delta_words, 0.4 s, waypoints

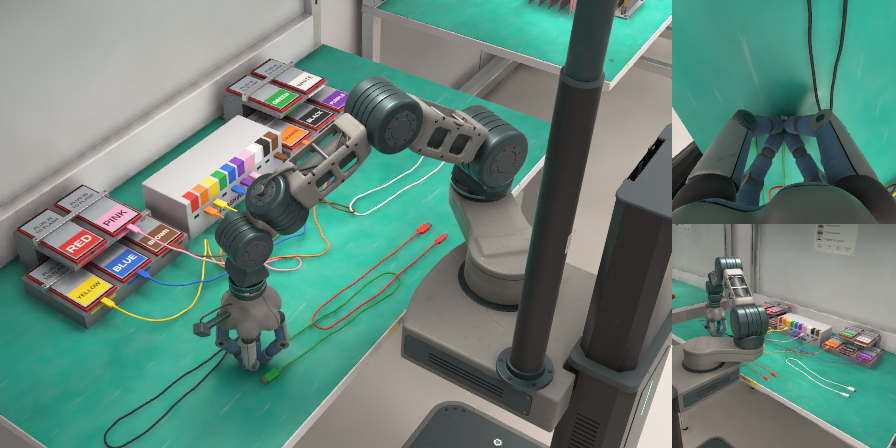R -143 1181 1055, 0 100 0, 3 0 100, 8, tips 0 -13 156, 14 0 156, 0 13 156, -14 0 156. Base. Camera 1201, 0 64 77, 100 0 0

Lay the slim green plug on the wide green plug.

R right 14 up 16 near 2 tipaway 0 close 8t500508496i487500493m500487493r513500493 B500500500
